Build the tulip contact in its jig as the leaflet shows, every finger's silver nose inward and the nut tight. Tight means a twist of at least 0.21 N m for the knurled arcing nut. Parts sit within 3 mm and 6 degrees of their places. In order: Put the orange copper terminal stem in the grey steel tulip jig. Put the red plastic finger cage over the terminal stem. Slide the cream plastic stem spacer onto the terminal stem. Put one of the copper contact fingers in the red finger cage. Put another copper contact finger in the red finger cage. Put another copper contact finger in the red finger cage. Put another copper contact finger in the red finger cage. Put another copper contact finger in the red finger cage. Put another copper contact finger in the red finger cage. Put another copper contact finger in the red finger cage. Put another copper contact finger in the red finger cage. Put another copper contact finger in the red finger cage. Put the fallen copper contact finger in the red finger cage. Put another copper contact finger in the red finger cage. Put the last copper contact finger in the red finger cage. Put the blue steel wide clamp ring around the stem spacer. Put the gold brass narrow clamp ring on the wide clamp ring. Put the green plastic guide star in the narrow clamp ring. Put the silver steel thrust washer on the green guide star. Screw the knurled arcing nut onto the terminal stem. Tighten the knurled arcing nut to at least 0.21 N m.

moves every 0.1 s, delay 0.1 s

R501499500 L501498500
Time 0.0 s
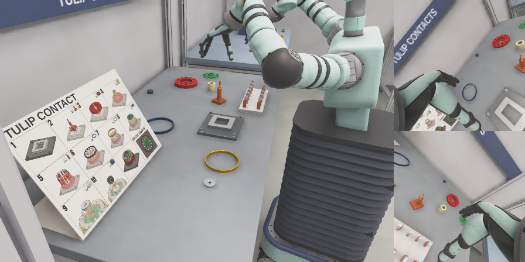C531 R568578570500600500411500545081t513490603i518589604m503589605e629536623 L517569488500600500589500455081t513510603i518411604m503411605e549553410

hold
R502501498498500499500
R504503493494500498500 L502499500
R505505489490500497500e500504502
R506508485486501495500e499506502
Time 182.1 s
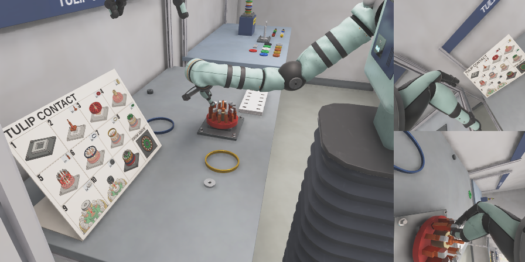C531 R514614490545588514480495598000t513531604i514548605m506538552e574576461 L481516361500600500598500482081t513510603i518411604m503411605e532495292

R501503500
R502504500
R502504501
R501504501
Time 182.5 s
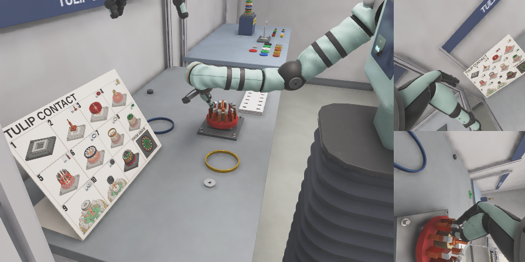C531 R514616490545588514480495598000t513531604i514548605m506538552e574576461 L481516361500600500598500482081t513510603i518411604m503411605e532495292

R501502500
hold
hold
hold
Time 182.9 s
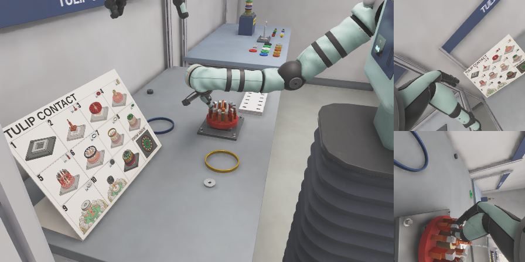C531 R514617490545588514480495598000t513531604i514548605m506538552e574576461 L481516361500600500598500482081t513510603i518411604m503411605e532495292

Rt501505499i500495499
Rt499500500i500499500
Rt500499500i500501500
Rt500498500i500502500
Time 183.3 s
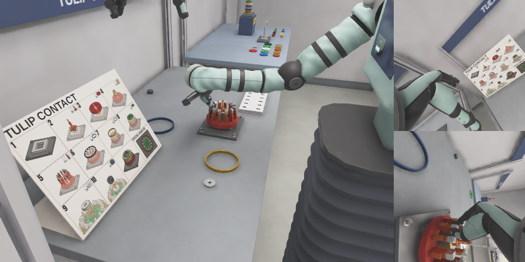C531 R514617490545588514480495598001t513530605i514549606m506538552e574576461 L481516361500600500598500482081t513510603i518411604m503411605e532495292

Rt500498500
Rt500497500i500503500
hold
Ri500501500m500500501
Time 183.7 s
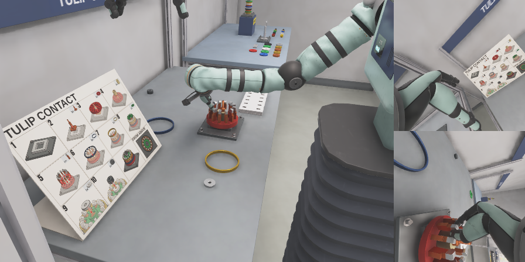C531 R514617490545588514480495598005t513527605i514552606m506538552e574576461 L481516361500600500598500482081t513510603i518411604m503411605e532495292

hold
hold
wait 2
R500499501
R499499500
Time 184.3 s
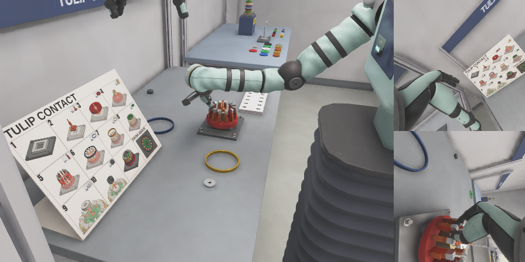C531 R513617490545588514480495598006t513527605i514552606m506538553e574576461 L481516361500600500598500482081t513510603i518411604m503411605e532495292

R497498499m500499502
R494496499m500499505
R493492499i499500500m500499504
R492488498t500499500m500498504
